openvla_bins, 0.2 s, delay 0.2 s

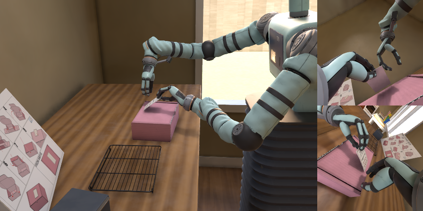R -42 -58 1384, 3 93 36, -36 35 -87, 25, tips 13 21 104, 18 58 105, 3 58 105. L 8 -35 1304, -78 22 59, 46 84 29, 0, tips 13 -35 104, 18 -44 105, 3 -44 104. Base. Camera 1378, -3 -93 -37

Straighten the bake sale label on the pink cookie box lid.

128 128 128 128 128 128 78 128 128 128 128 128 128 128 128 128 134 140 131 128 128 128 0 128 128 128 128 128 128 128 128 128 128 128 128
